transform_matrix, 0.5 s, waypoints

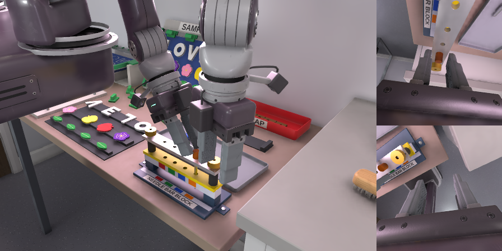R 183 -365 948, 0 1 -100, -31 -95 -1, 50. L 253 -251 901, 0 -53 -85, 100 1 -1, 28. Base. Camera -152 -597 1239, 66 58 -48, 66 -75 1
right matrix: 0.949 -0.314 -0.003 0.183 -0.314 -0.949 0.012 -0.365 -0.006 -0.011 -1.000 0.948; gripper: 0.050
left matrix: -0.011 1.000 -0.001 0.253 0.846 0.008 -0.533 -0.251 -0.533 -0.007 -0.846 0.901; gripper: 0.028
base: 0.000 0.000 0.000

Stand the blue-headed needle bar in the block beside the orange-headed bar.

right matrix: 0.951 -0.308 -0.009 0.183 -0.308 -0.951 0.009 -0.365 -0.011 -0.006 -1.000 0.948
left matrix: 0.556 0.831 -0.014 0.282 0.662 -0.453 -0.597 -0.221 -0.503 0.322 -0.802 0.939
